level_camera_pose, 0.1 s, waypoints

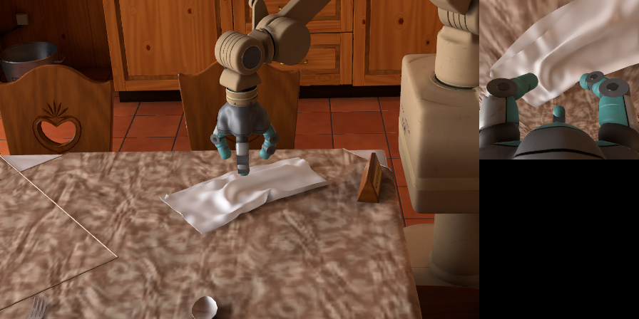R -28 741 1403, -1 100 0, 84 1 -55, 68, tips 0 -45 120, 38 22 120, -39 22 120. Camera 1603, -2 47 88, 100 5 0
R493685601499600500584501445068t500500500i500500500m500500500

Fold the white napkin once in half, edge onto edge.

R500692604500600501567501425077t500496500i504502500m497502500
